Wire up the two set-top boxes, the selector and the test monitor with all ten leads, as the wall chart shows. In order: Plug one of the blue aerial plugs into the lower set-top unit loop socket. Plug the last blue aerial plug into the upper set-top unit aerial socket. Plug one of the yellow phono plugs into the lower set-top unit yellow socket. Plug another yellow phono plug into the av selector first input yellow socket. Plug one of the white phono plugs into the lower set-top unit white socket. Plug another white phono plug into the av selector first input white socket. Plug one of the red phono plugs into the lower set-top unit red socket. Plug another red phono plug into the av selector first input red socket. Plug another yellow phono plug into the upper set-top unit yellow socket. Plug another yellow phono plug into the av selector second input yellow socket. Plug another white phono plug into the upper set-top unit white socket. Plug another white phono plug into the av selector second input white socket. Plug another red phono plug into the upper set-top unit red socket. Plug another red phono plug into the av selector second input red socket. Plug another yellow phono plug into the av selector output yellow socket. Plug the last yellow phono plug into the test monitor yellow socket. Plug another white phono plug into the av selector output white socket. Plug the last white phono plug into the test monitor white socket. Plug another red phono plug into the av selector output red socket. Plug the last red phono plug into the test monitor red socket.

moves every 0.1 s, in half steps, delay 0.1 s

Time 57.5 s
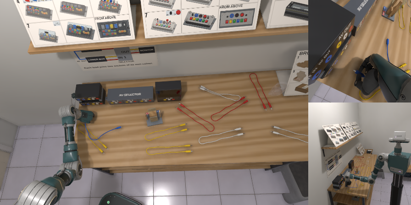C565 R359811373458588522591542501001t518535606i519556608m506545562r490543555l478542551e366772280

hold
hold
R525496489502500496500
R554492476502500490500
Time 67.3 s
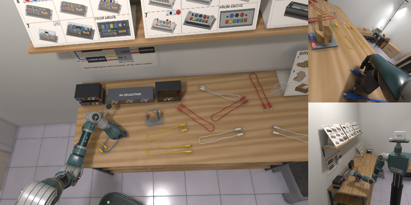C565 R420814345522596514572494431015t517526607i517568608m506543574r490540566l479539560e364773276

R505504493505500506500t499494500i500498500l501500500
R505504493505500503500t500501500i500498500
R504504496505500503500
R503504497503500503500
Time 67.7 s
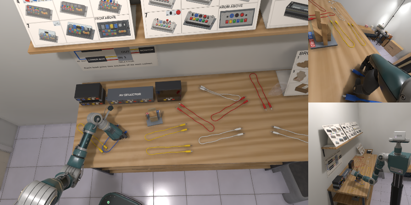C565 R421815345519596518572499431015t517524607i517566608m506543574r490540566l479539559e364773275

R500504497t500502499i500497499
R500504497t500506497i501493497m500500498r500500498l500500498
R500504497t500501500i500499500m500500501r499500500l499500500
R500506497i499503501l500500501
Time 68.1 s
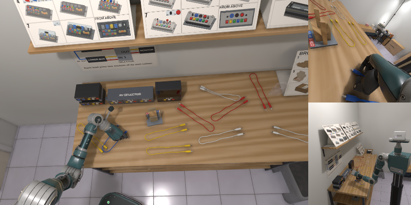C565 R421816345518597519572500431008t517529605i518562606m506543573r490540565l479539558e364773275

R500506497i499504502r500500501l500500501
R500506497
hold
hold
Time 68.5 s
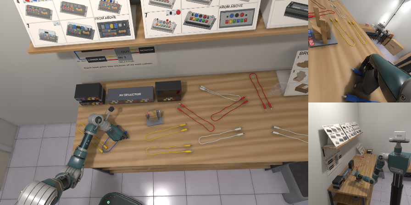C565 R421817345518597519572500431011t517528606i517566608m506543575r490540566l479539560e364773275

hold
hold
R501500499
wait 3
R502500496
R505502493
R507506493
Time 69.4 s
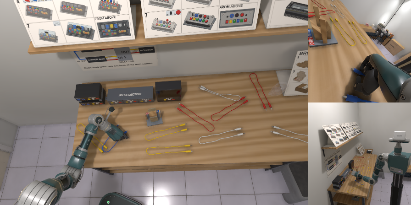C565 R422818344518597519572500431011t517528606i517566608m506543575r490540566l479539560e364773274

R506508495
R503510495
R502510496
R500510497
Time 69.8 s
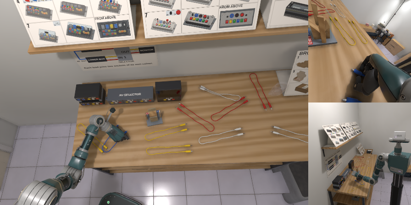C565 R423820344518597519572500431011t517528606i517566608m506543575r490540566l479539560e365773274

R500498497
R500498497t501500501
hold
hold
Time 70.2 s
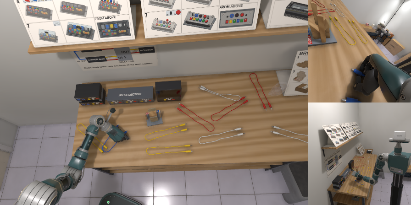C565 R423820344518597519572500431011t518528607i517566608m506543575r490540566l479539560e365773274

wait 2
Rt500502500i500498500
R500502497t500505500i501495500
Ri501495500
Ri501495500
Ri500495500
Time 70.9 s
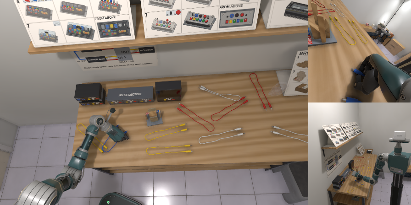C565 R422820344518597519572500431005t518532606i518561608m506543575r490540566l479539560e365773274

Rt499502500i500495500
Rt499502500i500495500
Rt500502499i501497498m500500499
R501500499t501510494i502490493m500500497r500500498l500501498
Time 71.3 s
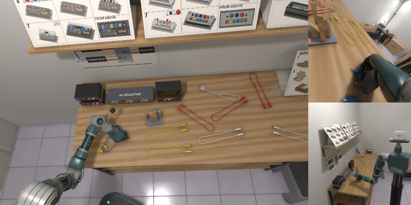C565 R423820344518597519572500431002t518533607i518557609m506543575r490540566l479539560e365773274

R501490499t502517490i503484489r500500497l501500497
R499476499t502514492i503487492m500500497l501500497
R489456502503496503500t501510496i502490496m500500497r500500497l501501497
R474442507504490504500t501505498i501495498m500500497r500500497l501500498
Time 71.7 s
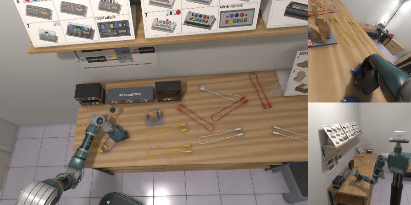C565 R422817344518597519572500431000t518535605i519555607m507543571r490540563l479539556e364773274

R447444518507480510500m500500497r500500497l500500498
R419456527509470513500t501505498m500500497r500500497l500500498
R399464534510464518500m500500497l500500498
R390472537510460520500m500500497r500501497l500501498e465494491
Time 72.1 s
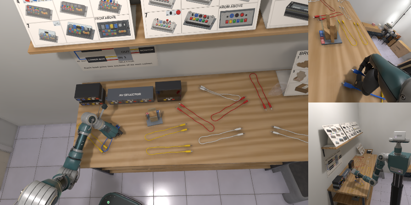C565 R409806349507596526583509445000t518535606i519556608m507543567r491540559l479540554e356772272

R386482541510458523500m500500497e471492494
R386494541509458525500m500501498l500501499e472492498
R386506541506458524500t501507496i501493496m500501498r499501499l500501499e473490503
R389516538503458524500t501508496i501492496m500501499e478490506
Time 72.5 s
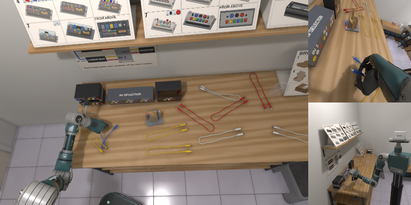C565 R383803358482594530592526473000t518534606i519556608m507544564r491541557l479541552e350771271

R400520533502462523500t501509495i501491495r499502499l500501499
R419518527502468520500t502510495i501490494
R441514518502478514500t502511494i501489493
R460510512501484510500
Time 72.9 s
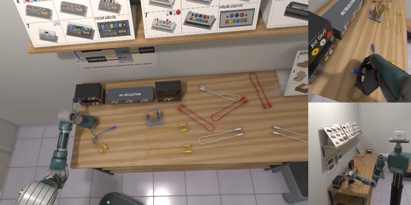C565 R363808366462589524592540497000t518535606i519555608m507545563r490543556l478542551e347769272

R480504505t501511495i500490494
Rt501507497i496493497
Rt503506498i497494498
Ri500494498
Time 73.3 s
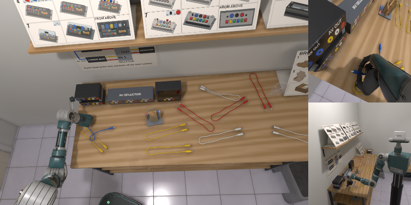C565 R359808367458588522590543502000t517535606i519555608m507545563r490543556l478542551e346768273

Ri501494497
Rt501506497
hold
hold
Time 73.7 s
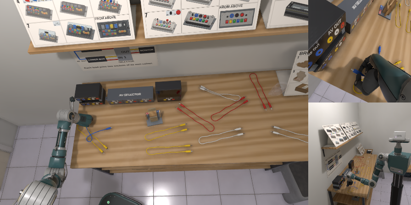C565 R359809367458588522590543501001t519534606i518556609m507545563r490543556l478542551e346768273

hold
hold
hold
hold
